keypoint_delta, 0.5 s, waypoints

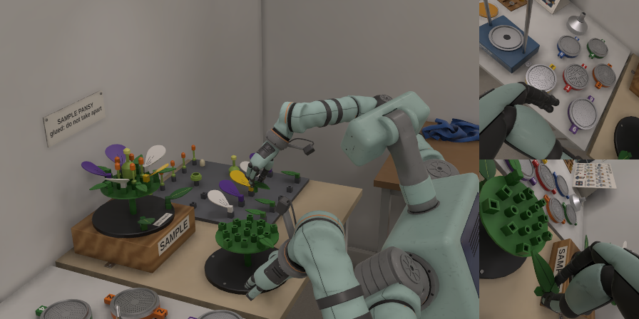R 22 739 1510, -21 95 25, -76 0 -65, 3, tips 13 28 104, 13 50 105, 6 37 58. L 35 642 959, 5 48 88, 73 -62 29, 81, tips 13 10 103, 18 -89 104, 3 -89 105. Base. Camera 1680, -1 41 91, 100 3 0

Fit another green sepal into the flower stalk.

R537507443463502452493502446t500504500i500496499m500500501 L500500500 B500500500
